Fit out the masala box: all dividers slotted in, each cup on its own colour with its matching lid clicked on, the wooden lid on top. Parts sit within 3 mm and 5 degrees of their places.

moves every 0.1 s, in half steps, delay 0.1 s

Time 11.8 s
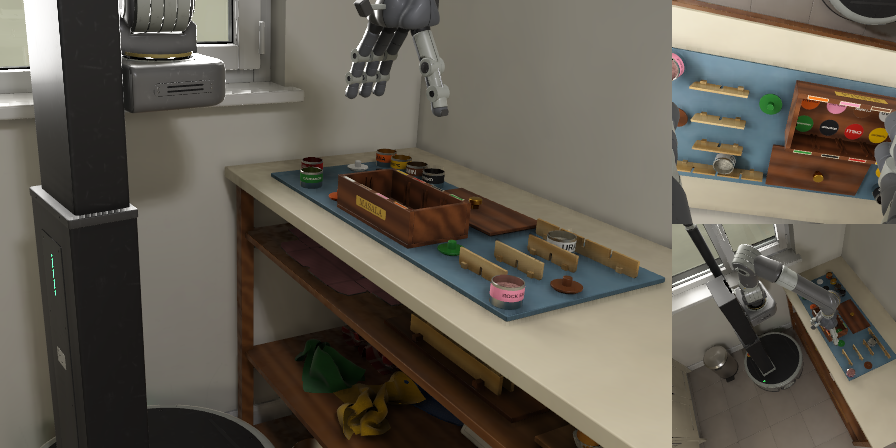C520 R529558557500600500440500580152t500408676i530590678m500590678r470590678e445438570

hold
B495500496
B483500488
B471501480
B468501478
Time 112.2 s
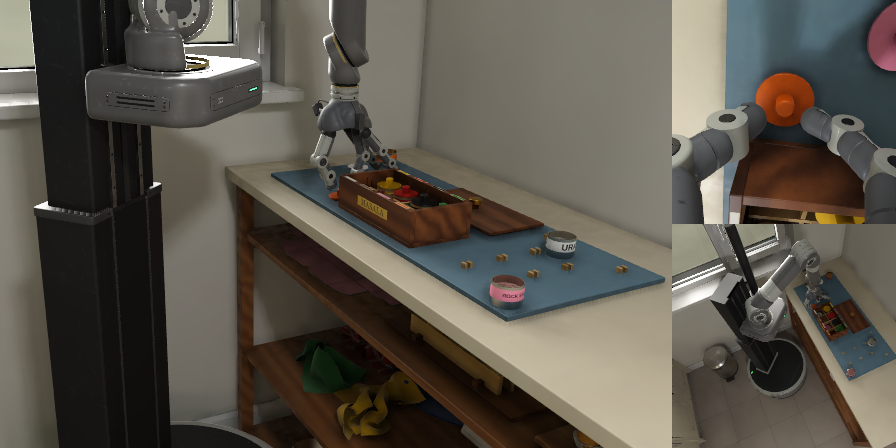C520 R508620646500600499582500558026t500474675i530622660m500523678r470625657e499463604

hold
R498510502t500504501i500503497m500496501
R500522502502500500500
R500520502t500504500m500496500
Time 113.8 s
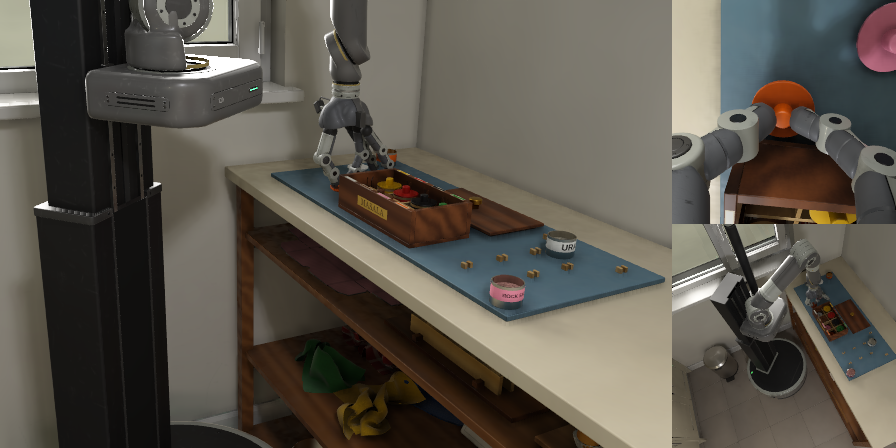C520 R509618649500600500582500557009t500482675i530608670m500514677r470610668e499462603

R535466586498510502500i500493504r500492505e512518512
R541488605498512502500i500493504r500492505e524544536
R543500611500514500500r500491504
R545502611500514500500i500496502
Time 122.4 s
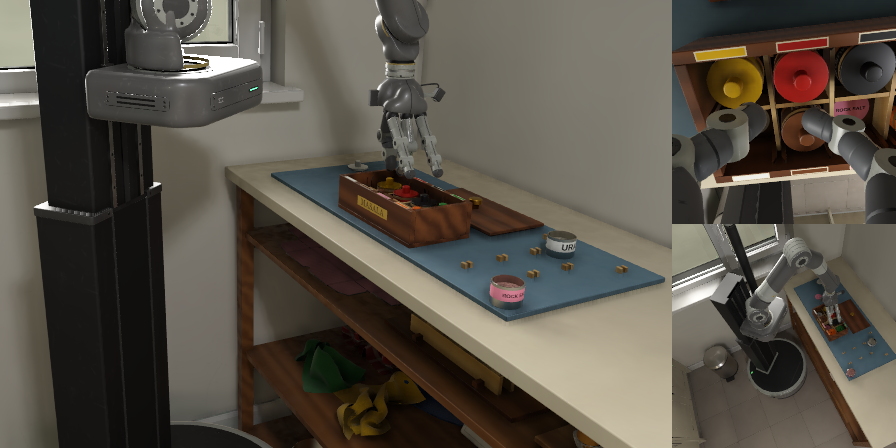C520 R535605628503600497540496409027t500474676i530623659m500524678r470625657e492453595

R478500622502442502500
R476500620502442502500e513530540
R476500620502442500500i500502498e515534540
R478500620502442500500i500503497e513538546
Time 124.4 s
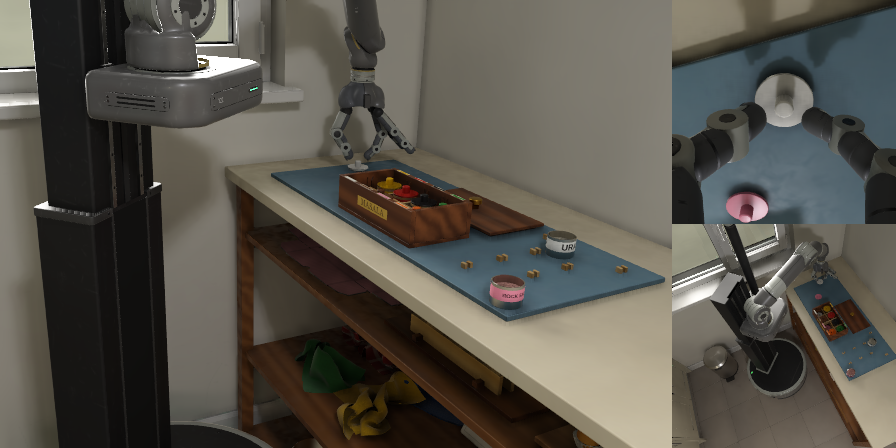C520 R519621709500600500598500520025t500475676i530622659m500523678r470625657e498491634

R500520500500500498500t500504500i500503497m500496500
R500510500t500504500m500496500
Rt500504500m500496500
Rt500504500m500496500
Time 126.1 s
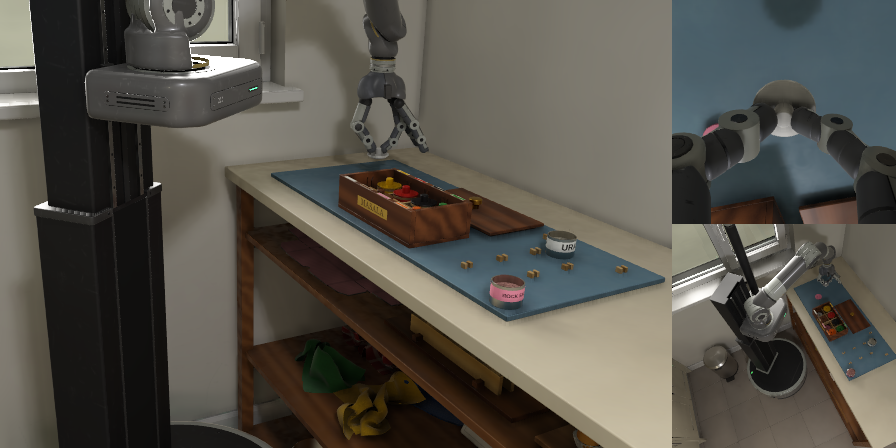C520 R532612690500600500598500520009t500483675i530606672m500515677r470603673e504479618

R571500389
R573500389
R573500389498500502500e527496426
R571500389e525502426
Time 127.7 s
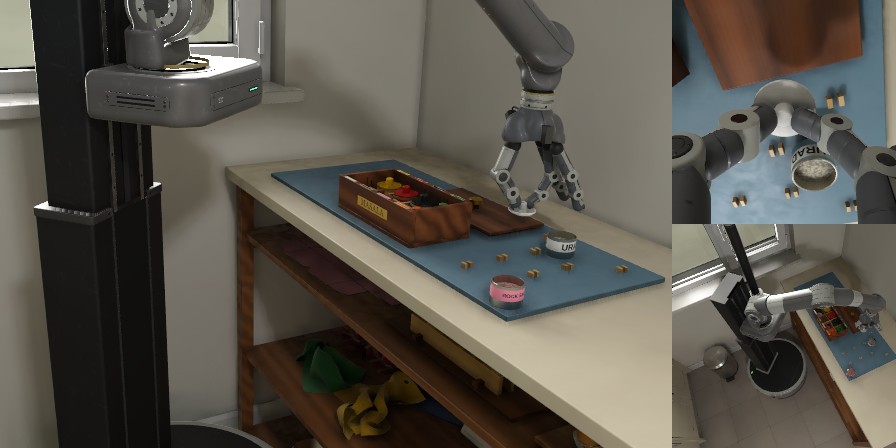C520 R597612591499600500598501520009t500483675i530601674m500515677r470599675e522487561

R551500421
R533500448
R516498478
R504500494
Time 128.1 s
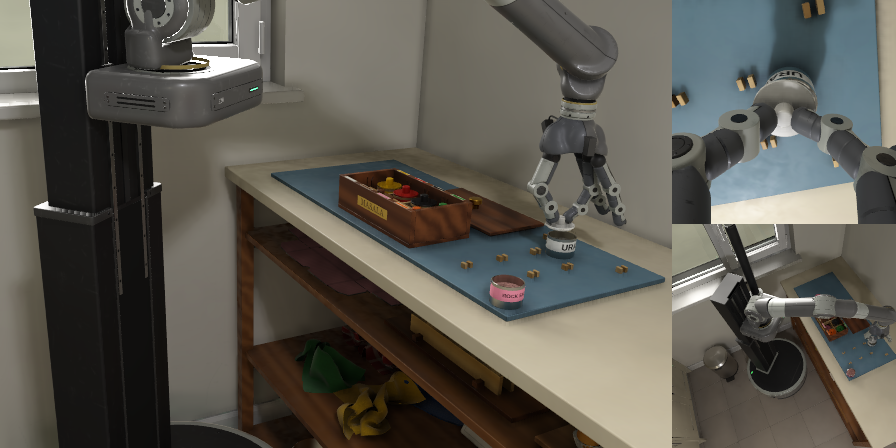C520 R608612573499600500598501520009t500483675i530601674m500515677r470599675e524496554

R500500500
hold
hold
hold
R500500502
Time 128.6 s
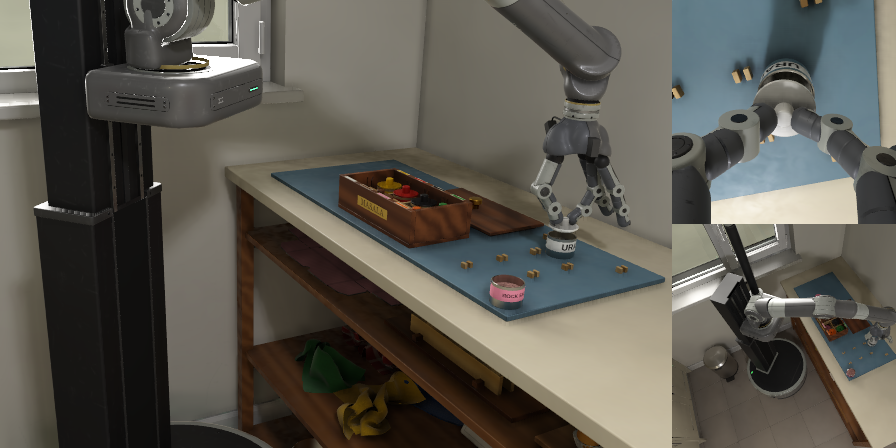C520 R609612573499600499598501520009t500483675i530601674m500515677r470599675e524496554

hold
hold
hold
R500508502
R502516504500500502500
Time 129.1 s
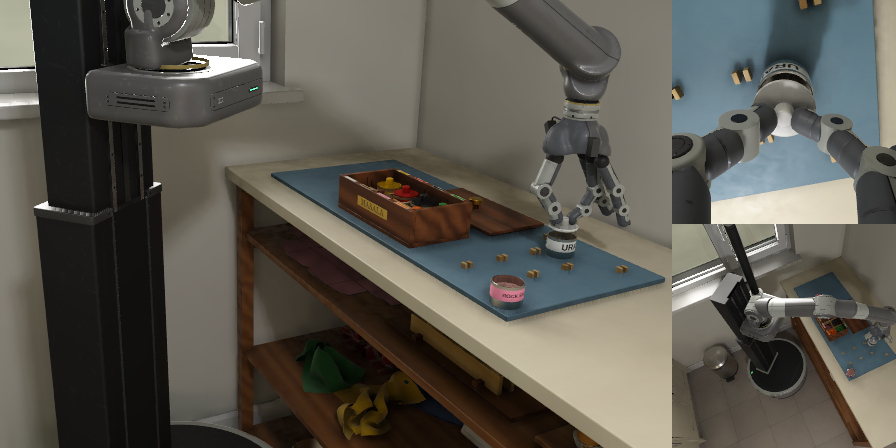C520 R609612573499600499598501520009t500483675i530601674m500515677r470599675e524496555

R502520504
R500518500
R498518500
R500518500
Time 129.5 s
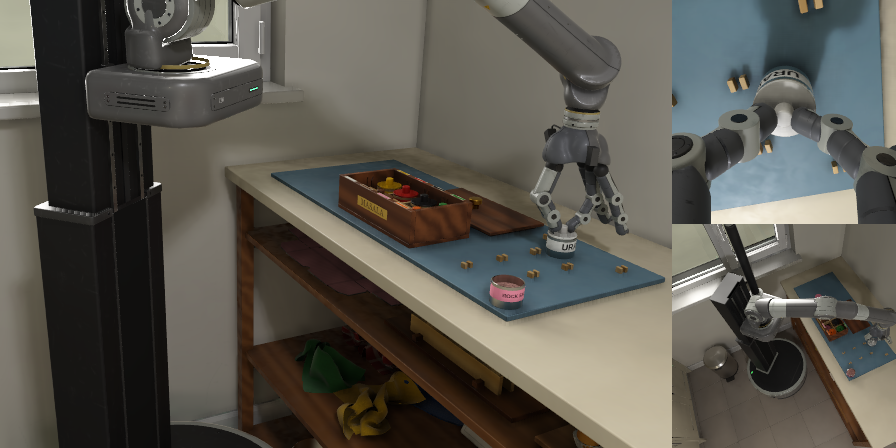C520 R609616574498600499598502520009t500483675i530601674m500515677r470599675e525499555

R500520500
R500522500
hold
hold
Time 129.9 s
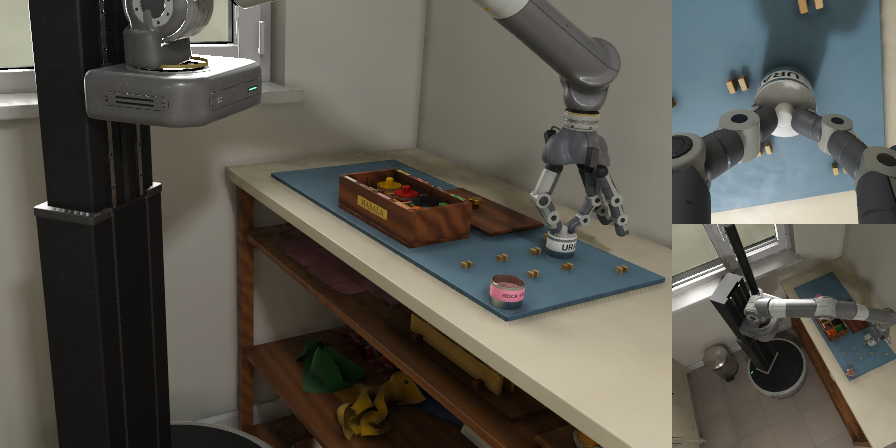C520 R609616574498600499598502520009t500483675i530601674m500515677r470599675e526500556

R498498500
R496474502500496498500
R482438512500484498500
R458412525502466498500
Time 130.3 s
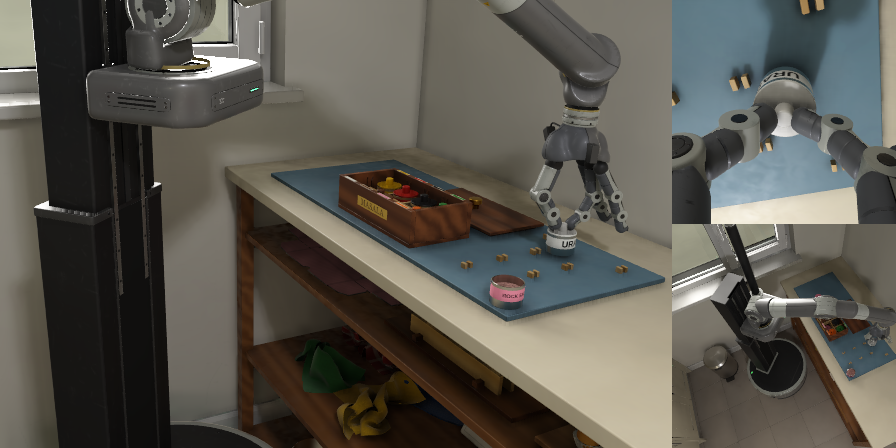C520 R608613574499600499597501523009t500483675i530601674m500515677r470599675e525498555

R431416541502442498500
R411432555500424500500
R399458563500414500500e452426483
R395480567502408500500
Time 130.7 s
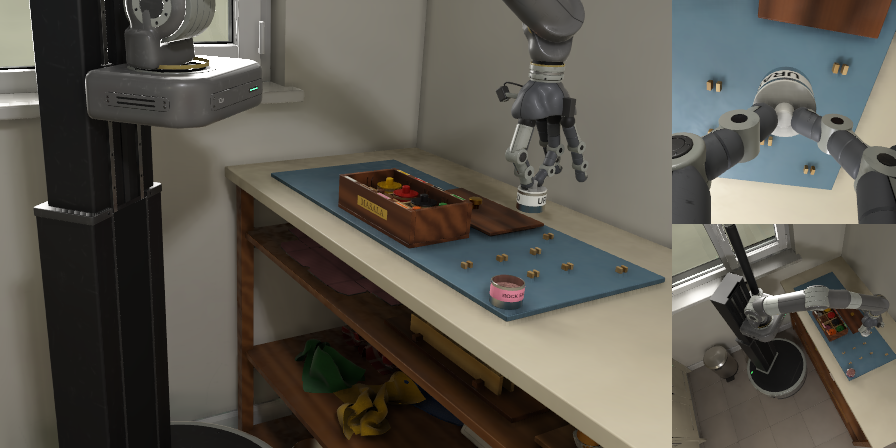C520 R592596584501600500576499565009t500483675i530601674m500515677r470599675e515477553

R393494563502408502500
R393500565502410502500
R393500567502408502500
R395500565502408502500
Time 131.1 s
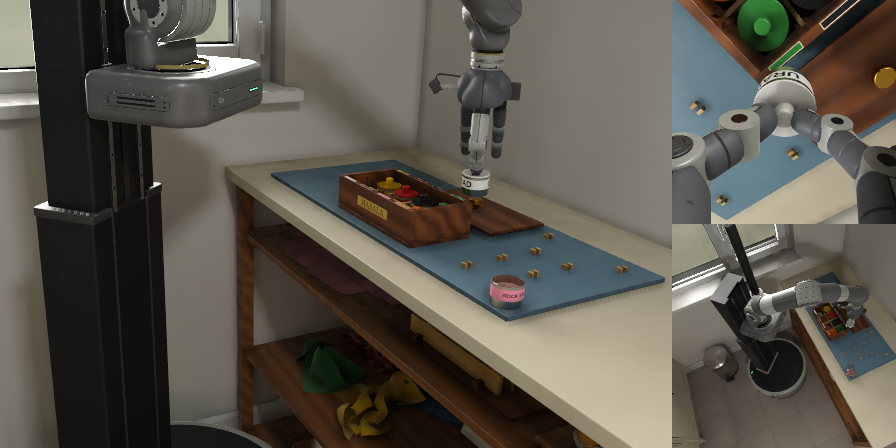C520 R571595597501600501524498597009t500483675i530601674m500515677r470599675e507466550

R395500565502410502500
R395500565502410502500e490488498
R395500565502410504500e496494500
R397500563502412504500
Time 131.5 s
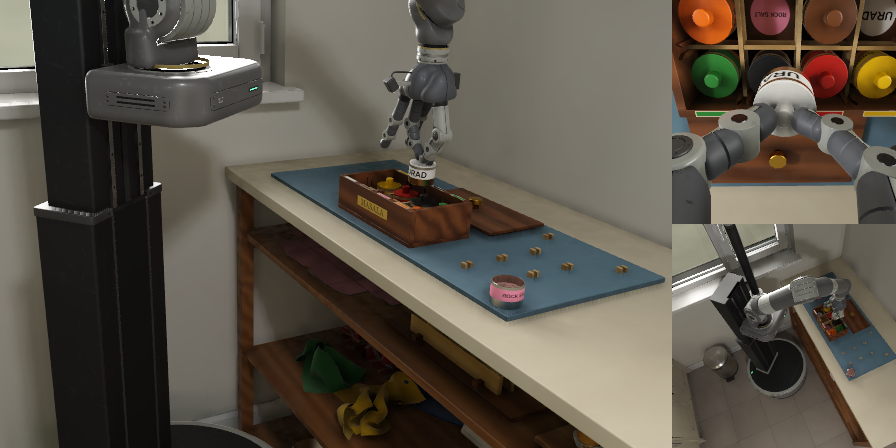C520 R545595613499600502447498585009t500483675i530601674m500515677r470599675e502461551

R401500563502414504500
R411498557502422504500
R435500541502444502500
R460502525502466502500
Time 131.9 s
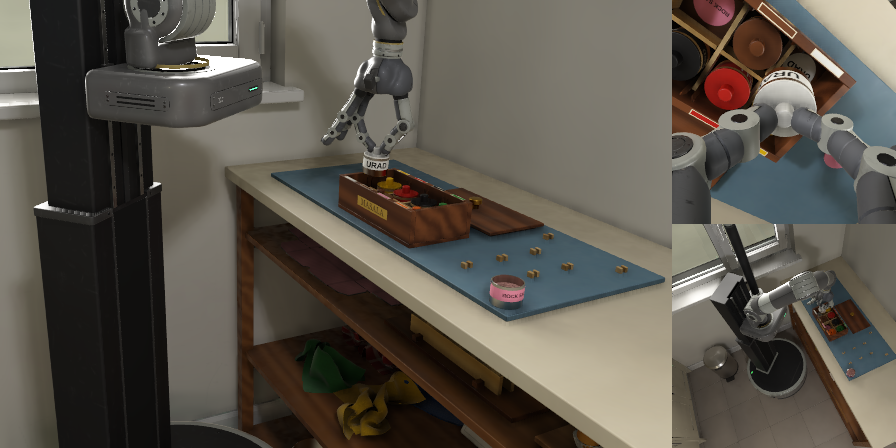C520 R524595626496600502407496538009t500483675i530601674m500515677r470599675e502460555

R480500512500484502500
hold
hold
hold
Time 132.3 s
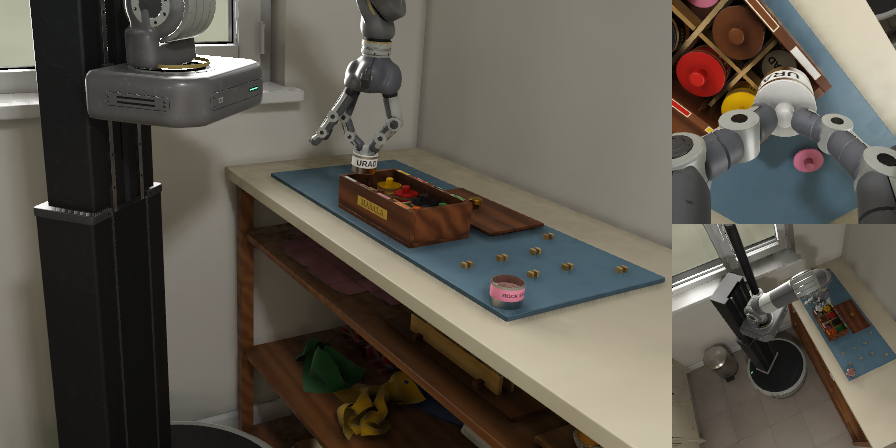C520 R520595629495600501404495527009t500483675i530601674m500515677r470599675e503460557

hold
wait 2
R500500498
hold
hold
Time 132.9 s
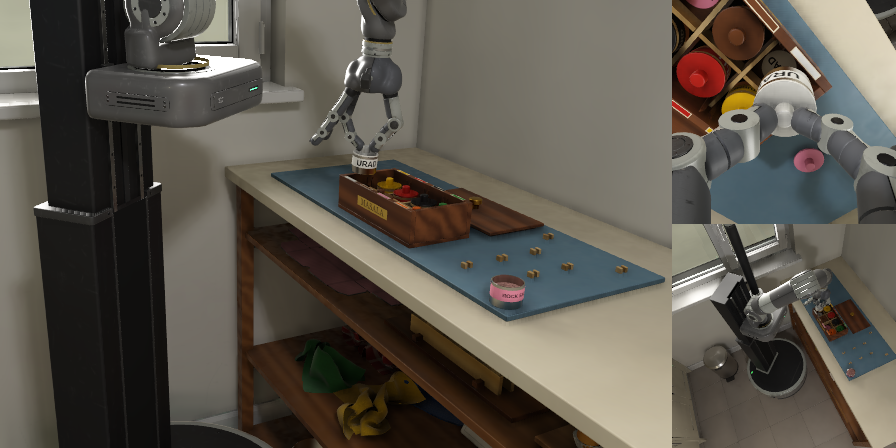C520 R520595629495600501404495527009t500483675i530601674m500515677r470599675e503460557

hold
R502524500500498500500
R504552500498498502500
R502568502
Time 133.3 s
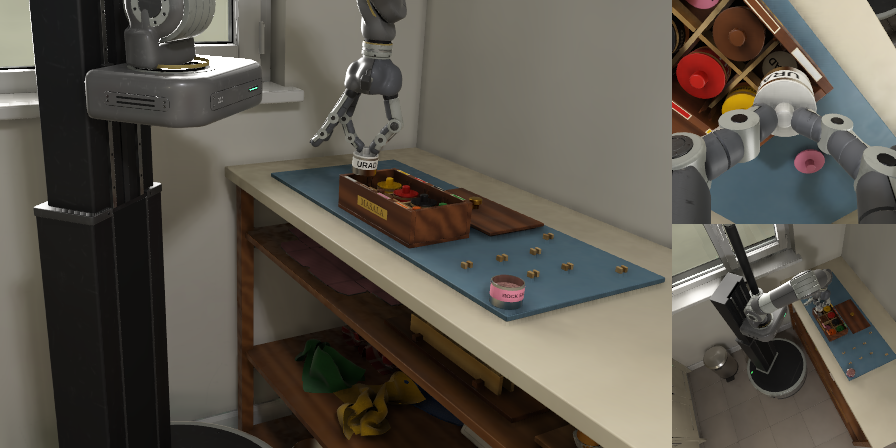C520 R520596628495600501404495527009t500483675i530601674m500515677r470599675e504461558

R498570502e536544520
R496554500
R498534500
R498516500
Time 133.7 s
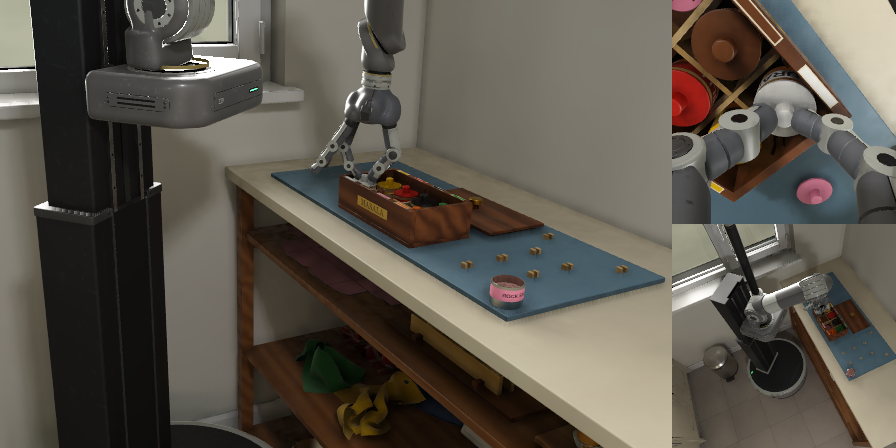C520 R520612629494600500404494527009t500483675i530601674m500515677r470599675e512470562

hold
hold
Rt500508497i500503498m500488496
R500498500t500499500i500501500m500499500
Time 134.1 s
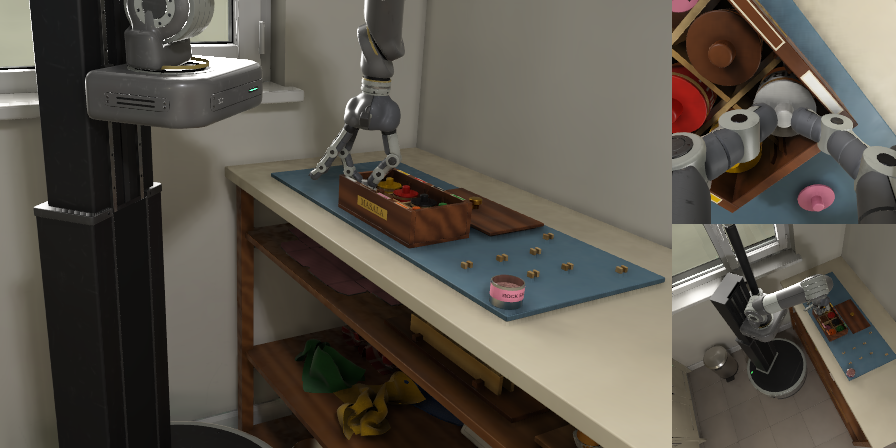C520 R520614628494600500404494527009t500483675i530601674m500515677r470599675e513471563

Rt500498500m500501500
R498498500t500498500m500502500
R498496500t500497500m500504500
R500490502t500495500i500507496m500506500r500507496
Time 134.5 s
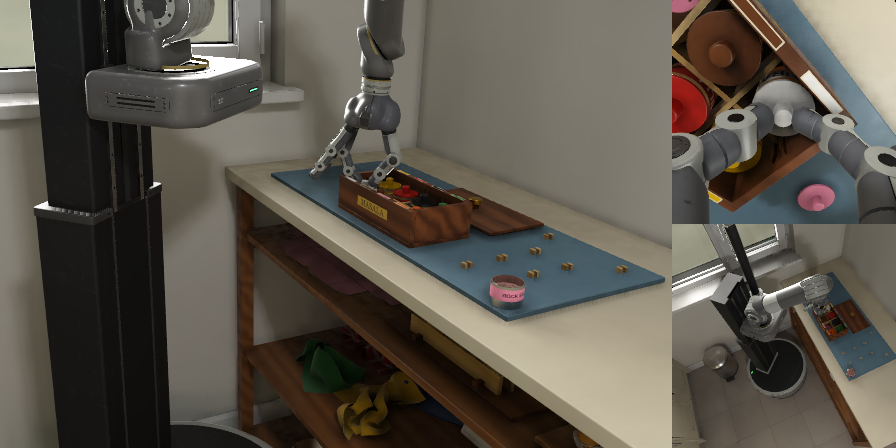C520 R520613628494600500404494527013t500480676i530601674m500516677r470599675e513471563

R500474504500502500500t500495500i500513491m500508500r500514491
R500460510500508498500i500511492m500506501r500519487
R496464536500528498500i500510492m500502501
R495478564500548498500i500512491r500512491
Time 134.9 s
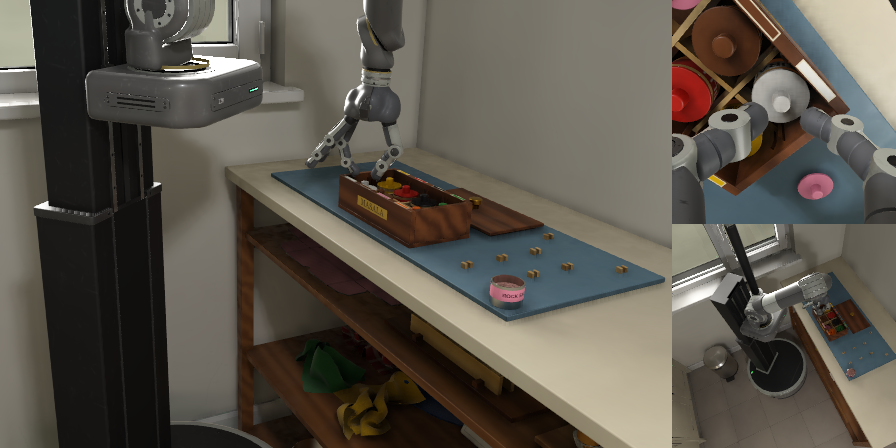C520 R520608630495600501405495529025t500475676i530612667m500523677r470612667e510468562

R495490588498564498500i500510492r500507494
R493496602498574498500r500504496
R491502608498580496500i500503497r500501499e505514592
R491506612498584496500r500505496
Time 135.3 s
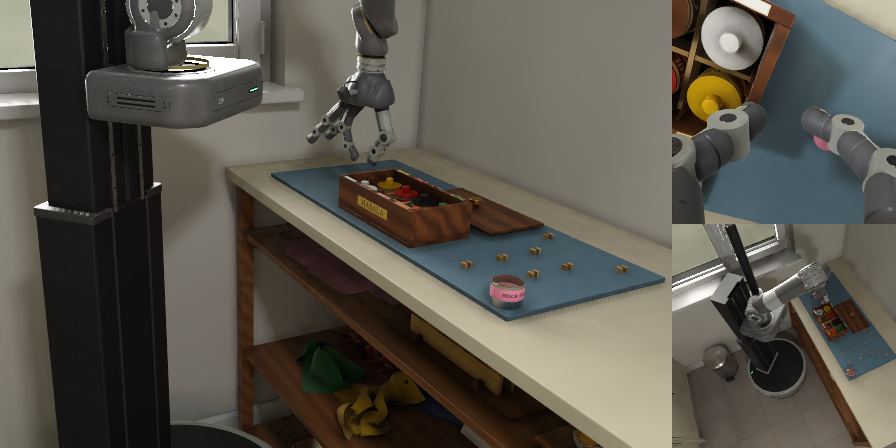C520 R519605648497600501428497569026t500475676i530623658m500524678r470621660e510467577

R493524598498574498500r500505496
R493550574498554498500
R497564544500532498500
R500560516502512498500
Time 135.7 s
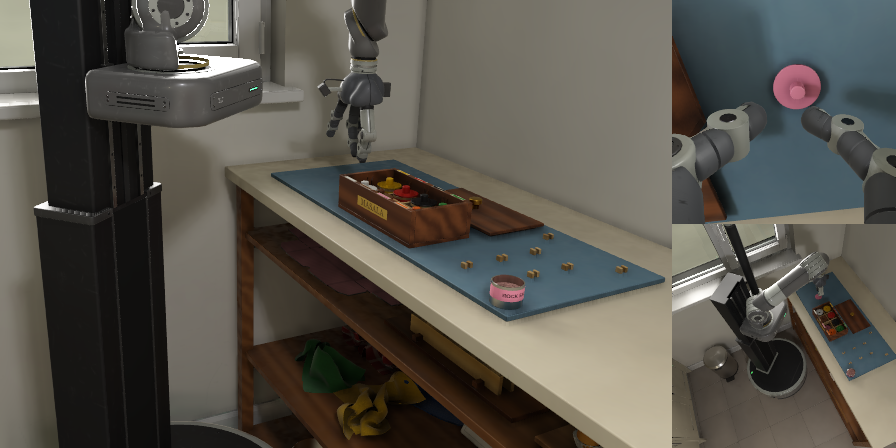C520 R517611669499600499475500597026t500475676i530624657m500524678r470624657e511474598

R502542500502502498500
R500518496
hold
hold
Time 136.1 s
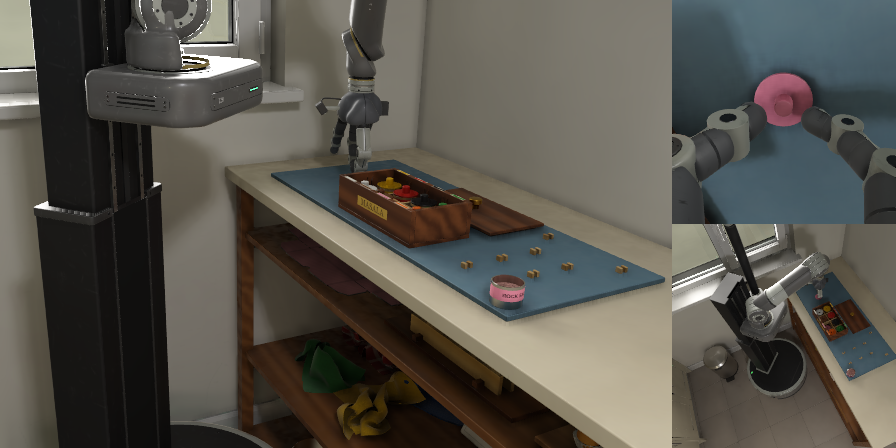C520 R517620671500600500480500598026t500475676i530624657m500524678r470623658e512480603

hold
hold
R500512500t500505500m500495500
R498524500
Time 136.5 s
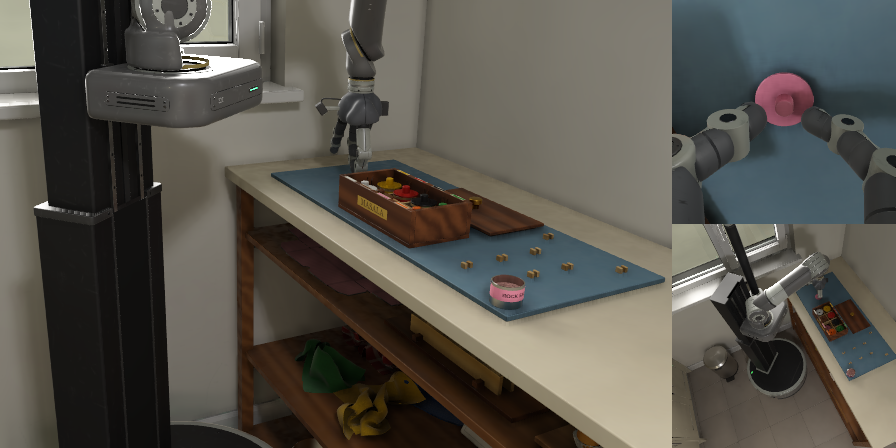C520 R517620671500600500480500598026t500475676i530624657m500524678r470623658e512480603

R498520500t500505500m500494500
R500508500t500505500m500494500
R500502500t500505500m500494500
Rt500505500m500498500
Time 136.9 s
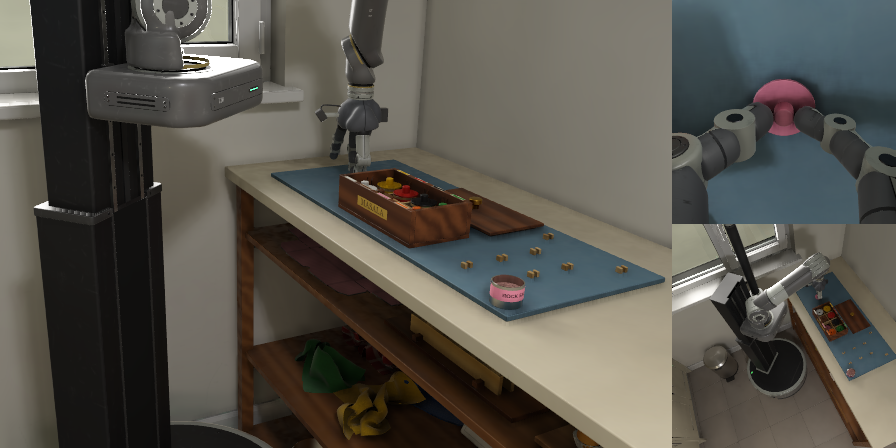C520 R517624671500600500480500598014t500480676i530625657m500517678r470623658e513482604

Rt500505498i500498502m500491496r500500499
Rt500511495i500494505m500481491r500497503
Rt500516492i500493506m500473486r500493506
Ri500492506m500475488r500492506
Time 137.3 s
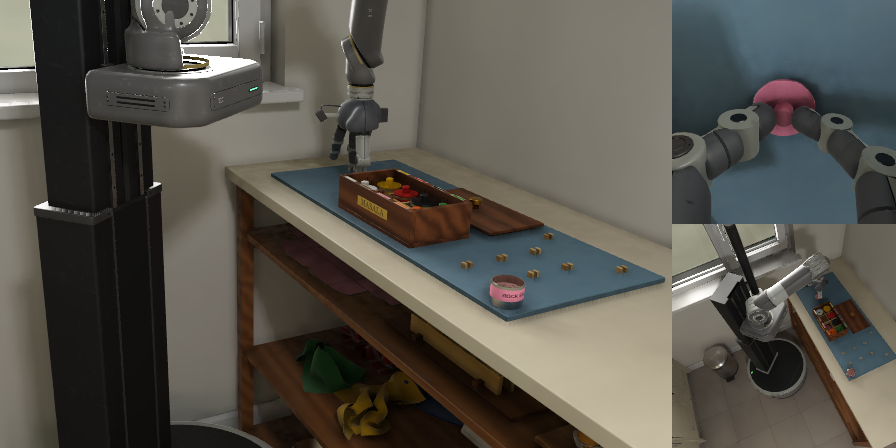C520 R517624671500600500480500598010t500482676i530622659m500515678r470620661e513482604

R500496498t500516493i500492506m500474488r500492506
R502476494i500492506r500493505
R504450486i500492505r500493505
R513426458i500492505r500494504
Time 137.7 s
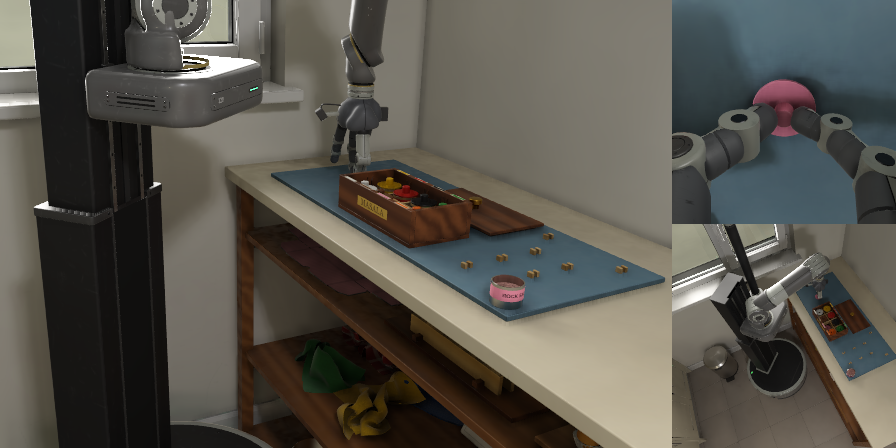C520 R517622671500600500480500598009t500483675i530613666m500515678r470612668e513480603

R527416428i500492505e485438416
R537432400i500492505r500499500
R542456381i500492504r500499500
R546478375i500493503r500497501
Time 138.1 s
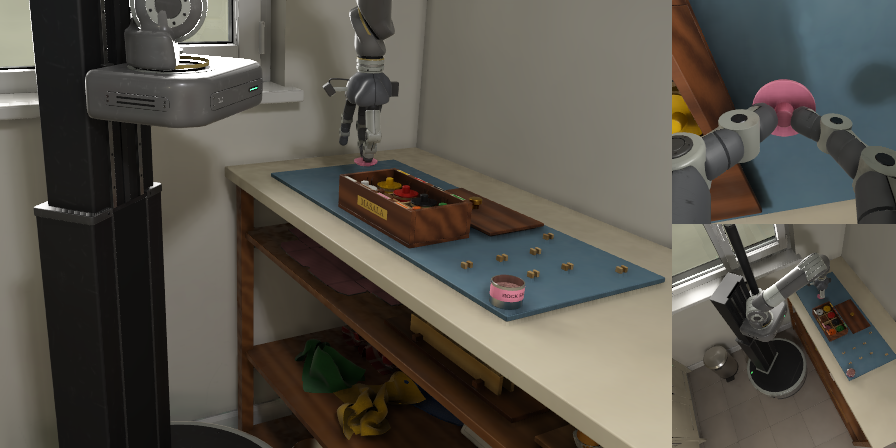C520 R523606656501600501480500598009t500483675i530603672m500515678r470606672e509467587

R546494375i500495502r500495503
R544502373i500497502r500494503
R544500375
R544500375
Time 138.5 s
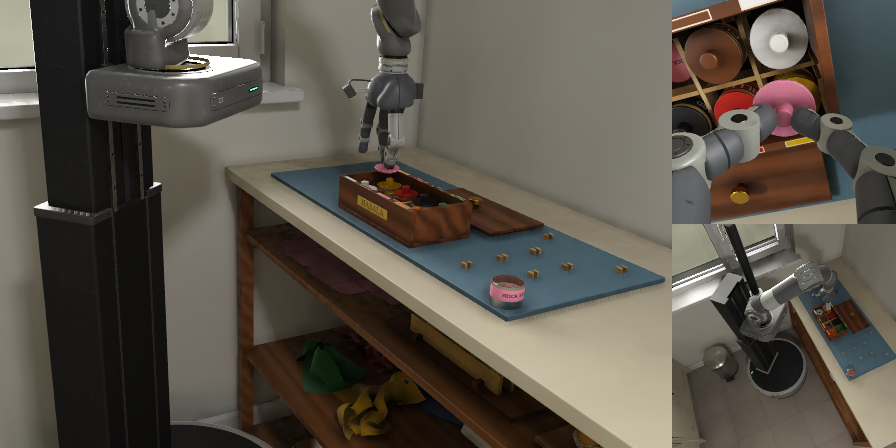C520 R533603629500600501480499598009t500483675i530596676m500515678r470601674e506461567

R544500377i500499500r500497501e485500422
R544500377e483504424
R546500377498500500500r500497501e481504430
R544500375e479506434
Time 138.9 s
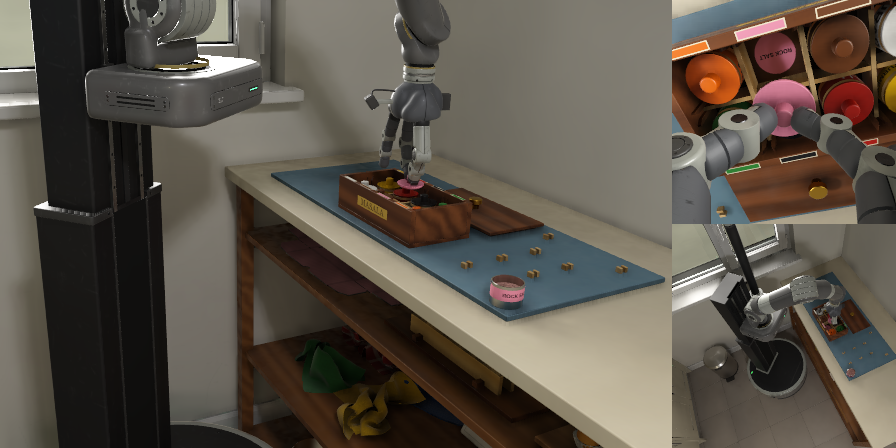C520 R543603601500600501480499598009t500483675i530594677m500515678r470596676e502461549

R544500377e479510438
R544500377498502500500e481512440
R546500377e483516442
R544500375e485520444
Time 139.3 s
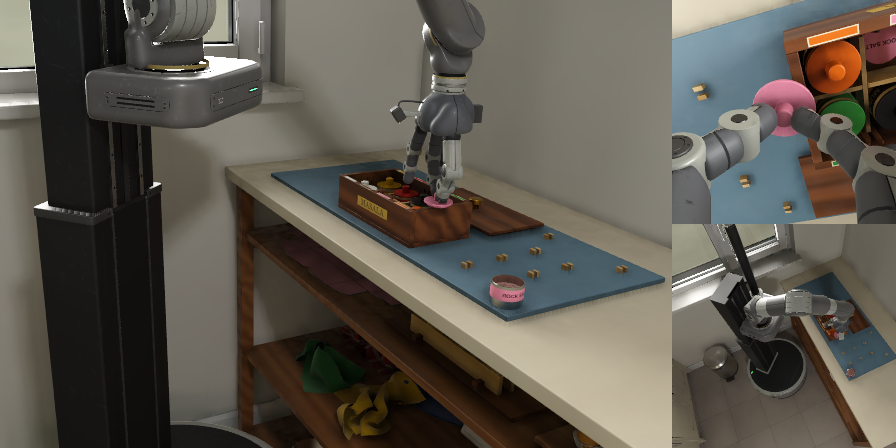C520 R553603574500600500480500598009t500483675i530594676m500515678r470595676e497463534

R544500375e485522446
R544500377498500498500e487526450
R544500379
R544500381
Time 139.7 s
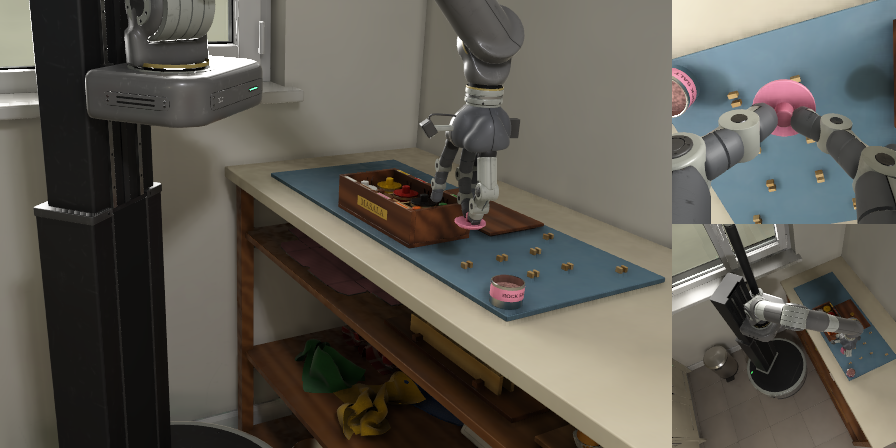C520 R562603549500600500480500598009t500483675i530594676m500515678r470595676e494468522

R543502387
R533510412
R521522442
R510536472
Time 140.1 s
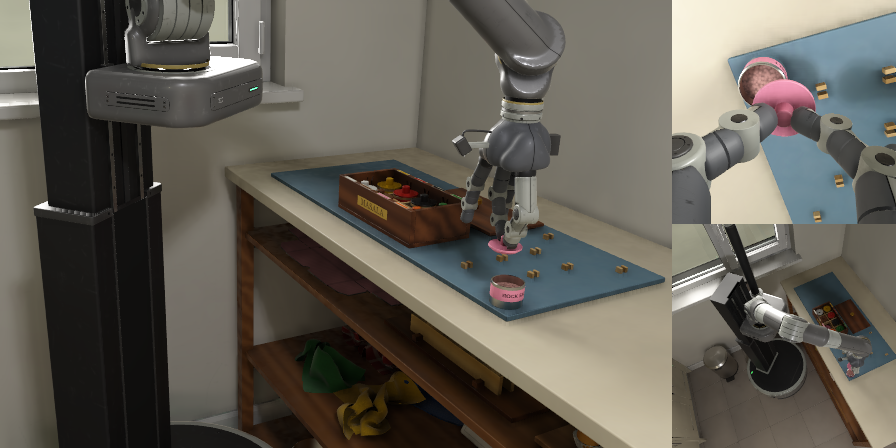C520 R572604522500600500480500598009t500483675i530594676m500515678r470595676e493476513

R504542492
R500528502
hold
hold
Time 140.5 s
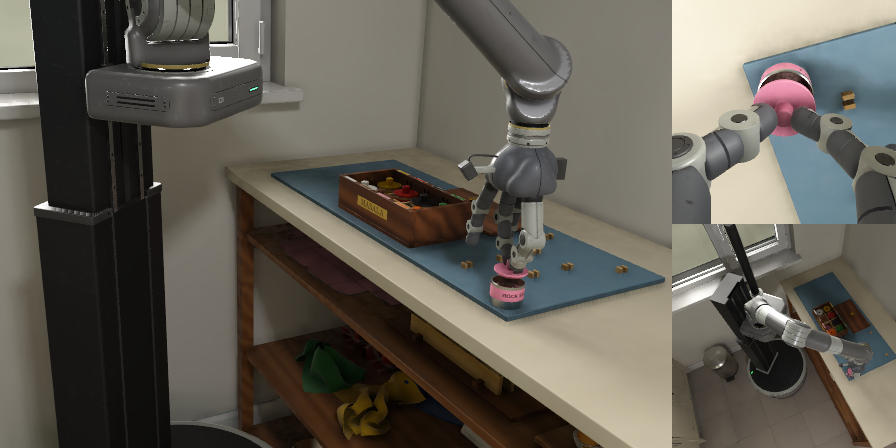C520 R573612518500600499480501598009t500483675i530594676m500515678r470595676e496481512

hold
R500508500
R498516500
R498518502
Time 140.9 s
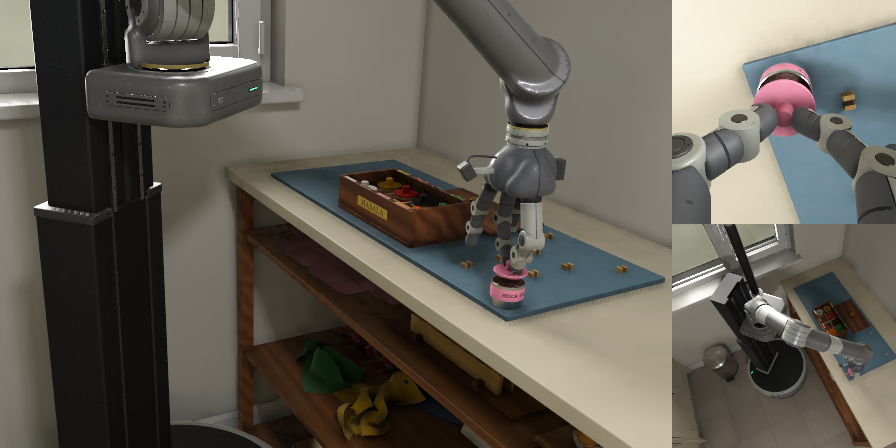C520 R573612519500600499480501598009t500483675i530594676m500515678r470595676e496482512

R498518502
R500518500
R500518498
R500520498
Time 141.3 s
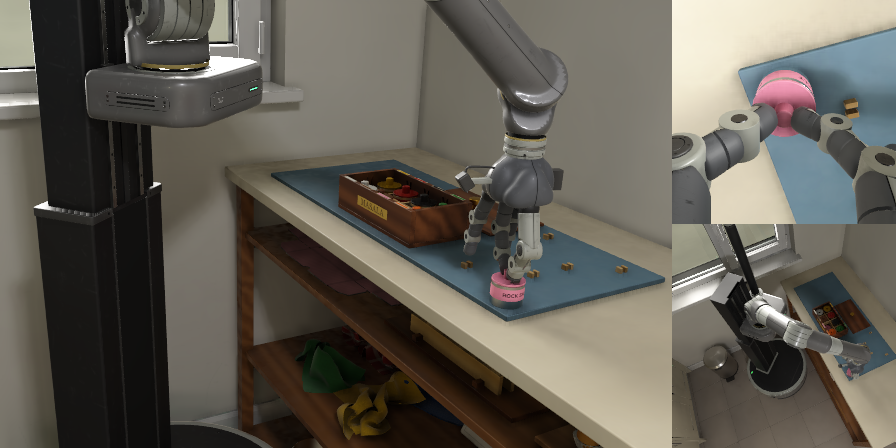C520 R573616519500600499480501598009t500483675i530594676m500515677r470595676e497483511

R500524500500500500500
hold
hold
R498498500
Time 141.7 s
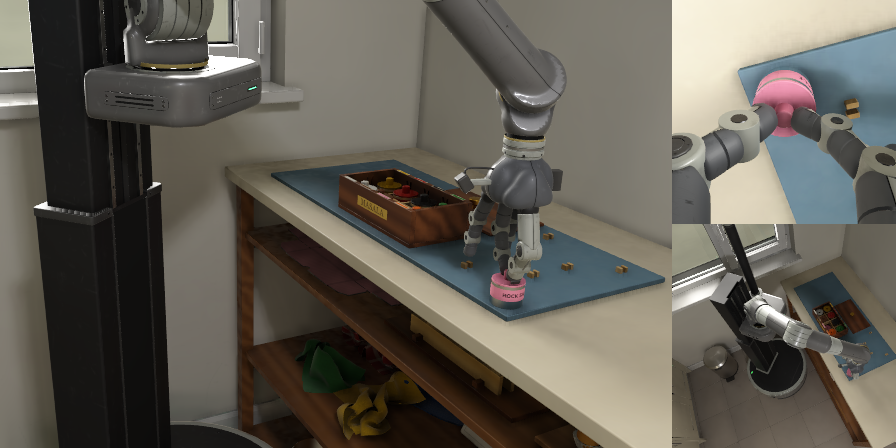C520 R573616519501600499480502598009t500483675i530594676m500515677r470595676e497484512

R496474504502498500500
R488440524502494500500e474460504
R477414548500488500500e466440514
R465416576500482500500
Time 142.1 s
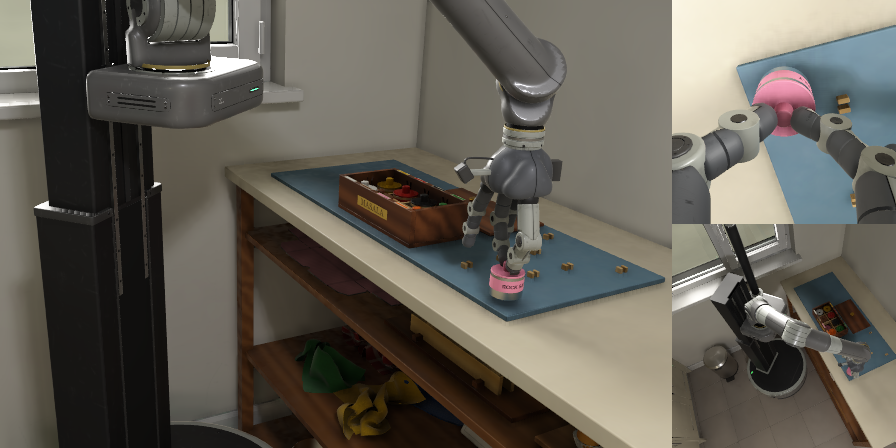C520 R572610521501600500478501598009t500483675i530594676m500515678r470595676e494479512

R457432599502478502500
R451458609504474502500
R449482613504472502500
R449496615502474504500
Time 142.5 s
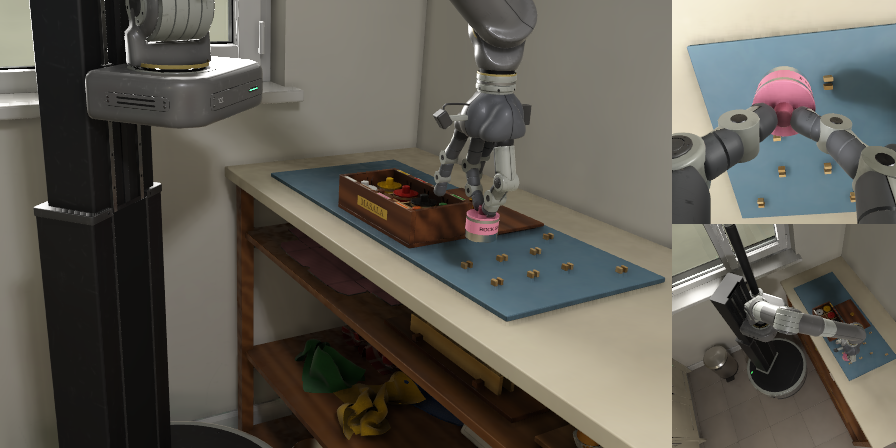C520 R563595541501600500462500593009t500483675i530594676m500515678r470595676e488465519

R449500615502474504500
R449500613504472502500
R449498611504472502500
R449498611504474502500e516494532
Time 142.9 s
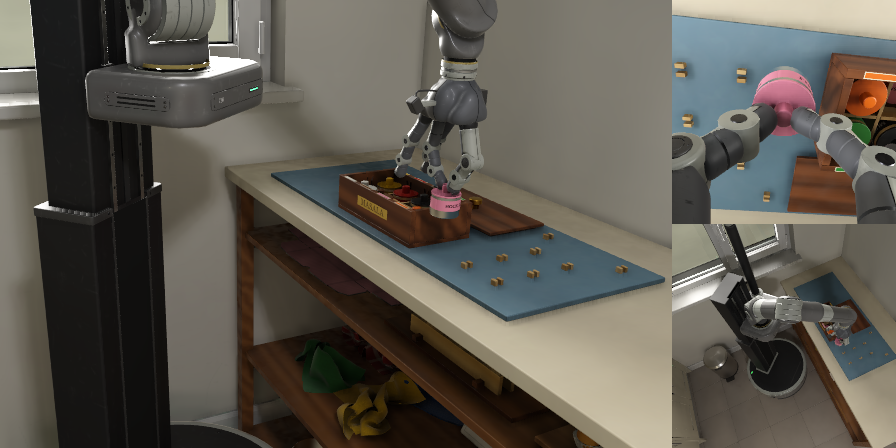C520 R551595566499600502444498583009t500483675i530594676m500515678r470595676e489460527

R451500613502474502500e522498534
R453500605502476502500e524500538
R459500593502478504500e522502536
R471500564504484502500
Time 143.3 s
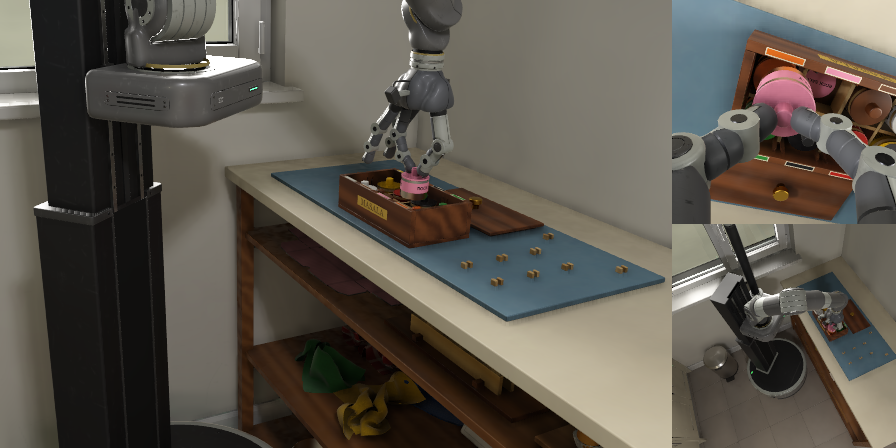C520 R540595591498600502429497570009t500483675i530594676m500515678r470595676e493458536

R482502536502492502500
R492502514502496502500
hold
R500500500
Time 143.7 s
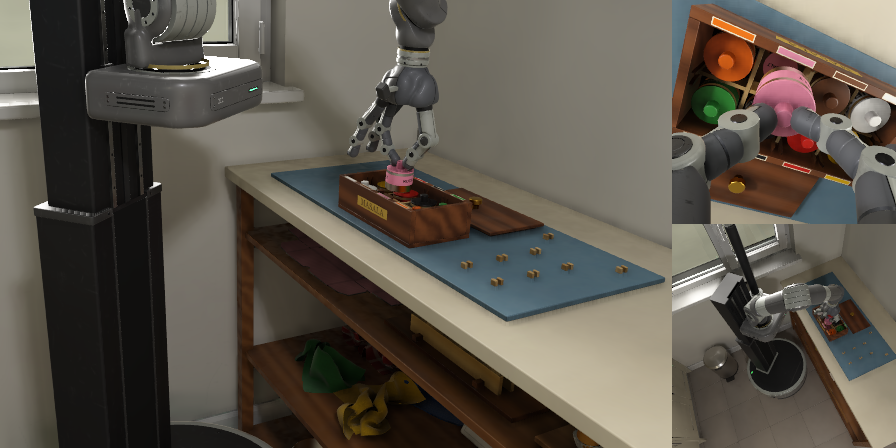C520 R536595601496600503423495564009t500483675i530594676m500515678r470595676e496459540

hold
R500504500
R502526500498500500500
R502550502496500502500
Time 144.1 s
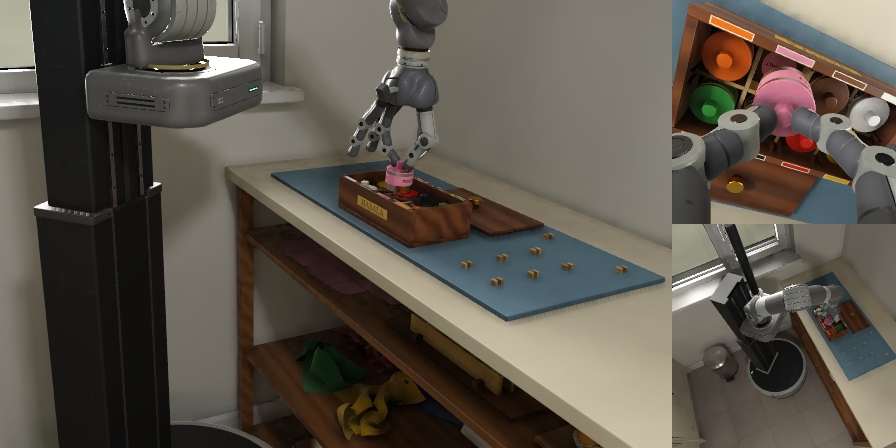C520 R536596601496600504423494564009t500483675i530594676m500515678r470595676e496459540

R502566502
R500570502
R496556500
R496534500
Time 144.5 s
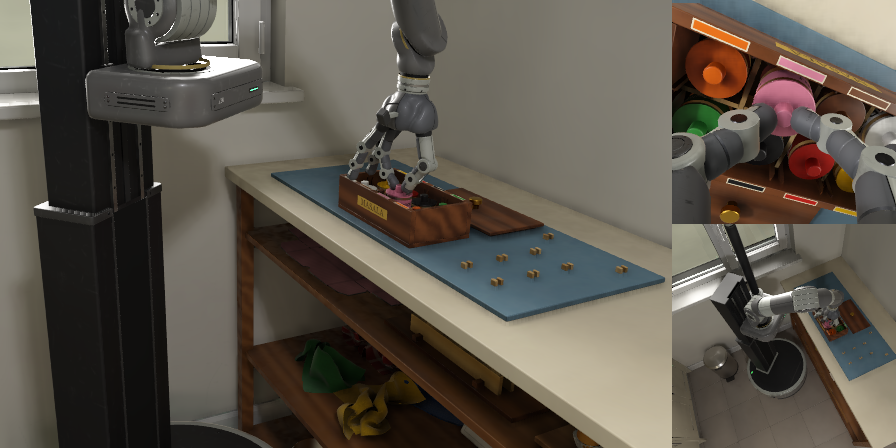C520 R536609601495600502423495564009t500483675i530594676m500515678r470595676e505467543

R500514500
R500504500
hold
hold
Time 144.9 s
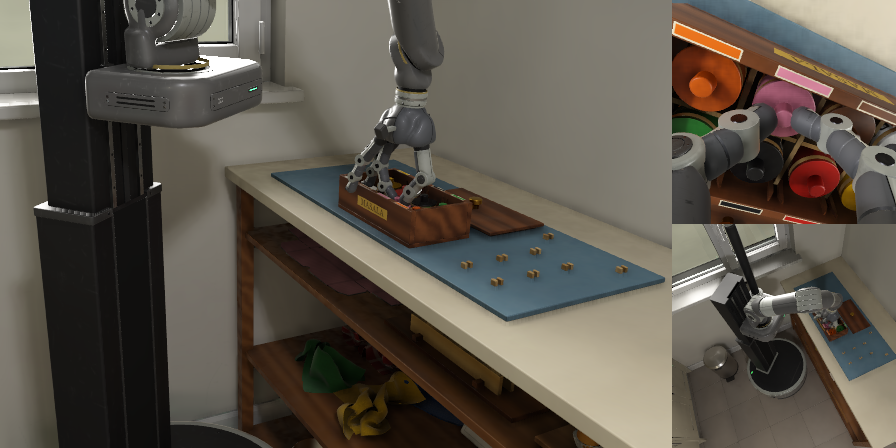C520 R536614601495600502423495564009t500483675i530594676m500515678r470595676e507469544

Rt500512495m500480491
R500500498t500504499m500493498
R500498498t500499500m500501500
Rt500498500m500502500
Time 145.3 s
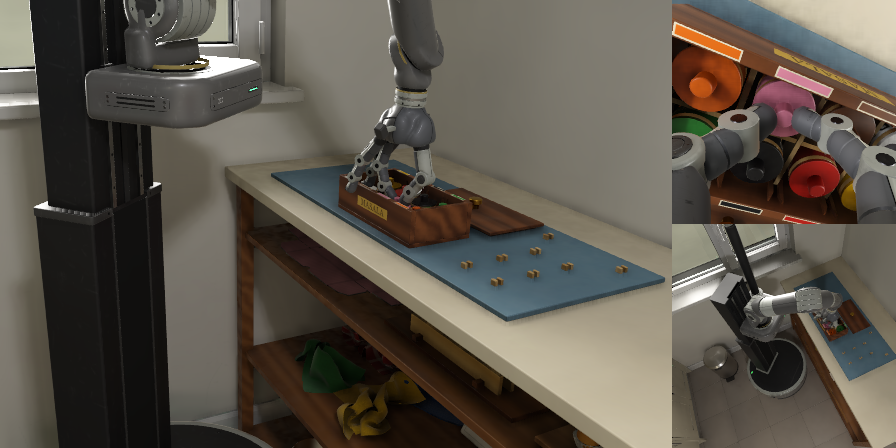C520 R536614601495600502423495564011t500482675i530594676m500516678r470595676e507469544

R500496500t500497500m500502500
R500492500t500496500m500503500
R502476502500502500500t500494500i500514492m500505500r500514493
R508462506500508500500i500520489r500520489
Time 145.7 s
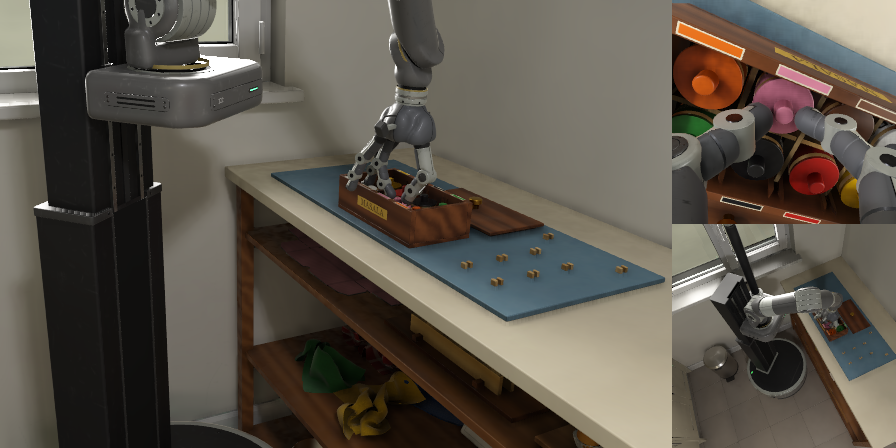C520 R536612601495600502423495564017t500479675i530595676m500519678r470595676e507469544

R528462518500526498500i500520488m500503500r500522486
R552474531500546498500i500516489r500515489
R577488547498566498500i500511492m500501500r500510492
R593496557496580498500i500507494r500506495e539528552
